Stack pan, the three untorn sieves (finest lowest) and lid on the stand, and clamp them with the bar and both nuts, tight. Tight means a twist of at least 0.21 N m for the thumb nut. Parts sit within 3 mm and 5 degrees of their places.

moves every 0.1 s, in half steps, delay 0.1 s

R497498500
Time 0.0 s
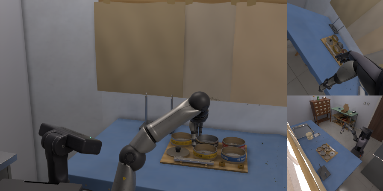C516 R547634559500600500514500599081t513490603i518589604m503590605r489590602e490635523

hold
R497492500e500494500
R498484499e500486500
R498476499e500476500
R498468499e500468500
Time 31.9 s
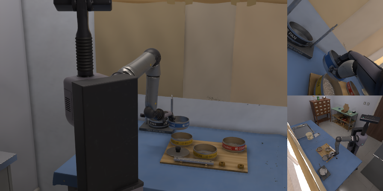C516 R534676720531589534562454564000t513534603i517549604m503543604r489543602e510576675

R405492595500490503500e501526508
R409492596e493528515
R420492595500492500500e487530518
R432492594500492500500e482532521
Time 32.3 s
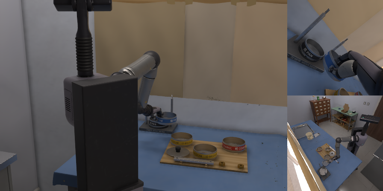C516 R519676736529589535559455567000t513534603i517549604m503543604r489543602e509579677

R447492594502492501500
R464492596502492501500
R483494596502494501500t498515494
R497496592
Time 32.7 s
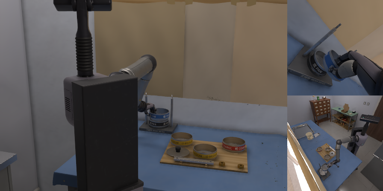C516 R510675755527589536556455569000t513534603i517549604m503543604r489543602e503585682

R503510569
R505522544
R504526520
R502520507
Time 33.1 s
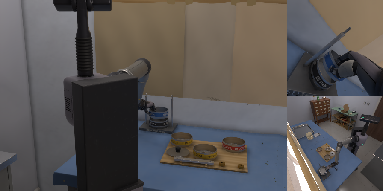C516 R511678764526589536556455570000t513534604i517549604m503543604r489543602e497591686

R500510500
hold
hold
hold
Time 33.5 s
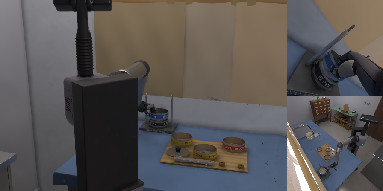C516 R511680764526589536556455570000t513534604i517549604m503543604r489543602e497592686

hold
hold
R500496497
R501496496
hold
Rt497515494m501496499r501496498
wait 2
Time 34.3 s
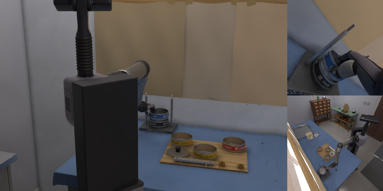C516 R511680764526589537556455570000t513534604i517549604m504543605r489543602e497592686

R497504497
R497512497
R497516500
R497516500t498511495i500493498m500498498r501497498
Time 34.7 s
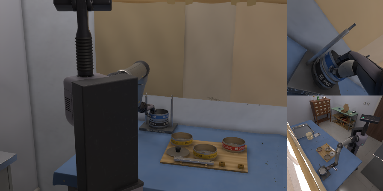C516 R511681764526589536556455570000t513534604i517549604m504543605r489543602e496593686

R498510499t499504499i500498500m500499500r500499499
Rt500499500i500501500m500501500r500501500
Rt500498500i500502500m500502500r500502500
Rt500497500i500503500m500503500r500504500
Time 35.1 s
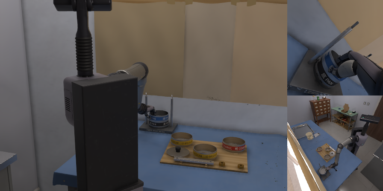C516 R511683764526589537556455570002t513533604i517551605m504544605r489544602e495595687

Rt499496500i500504500m500504500r500504500
Rt499489500i500509500m500511500r500510500
Rt499491500i500506500
Rt500494500i500502500m499507500r500509500
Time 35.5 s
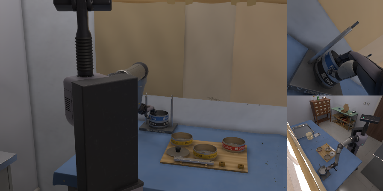C516 R511683764526589537556455570020t512524604i517558605m504554605r489553602e495595687

Ri500498500
hold
hold
R500482497
R500464494
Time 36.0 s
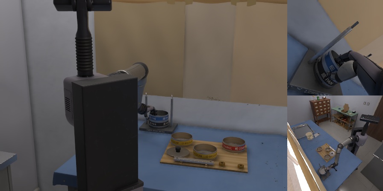C516 R511683764526589537556455570022t513522604i517557605m503557605r489558602e495595687

R503442484
R509432468t500499500i501501500m500501500
R525450437498502499500
R540476405498504499500
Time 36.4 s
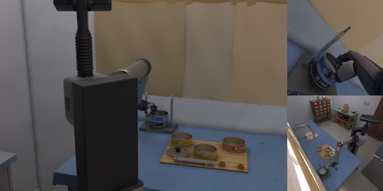C516 R512676762526589537556455570022t513522604i517557605m503557605r489558602e500588684

R550498384498506499500
R552506376500506500500t500499500i500501500m500501500r500501500
R555508373498508499500
R555506373
